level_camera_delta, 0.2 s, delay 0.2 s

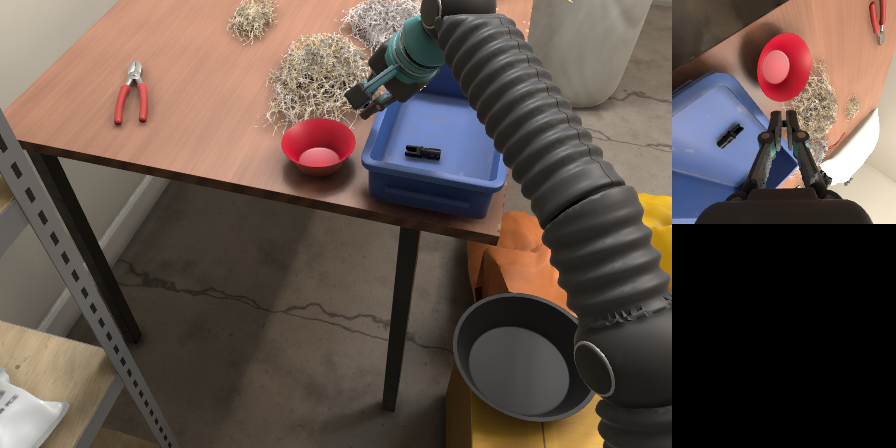R 37 528 696, -39 83 40, -64 -55 53, 6. Camera 649, -1 75 66, 100 1 0

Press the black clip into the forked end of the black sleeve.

R530502498525438457494
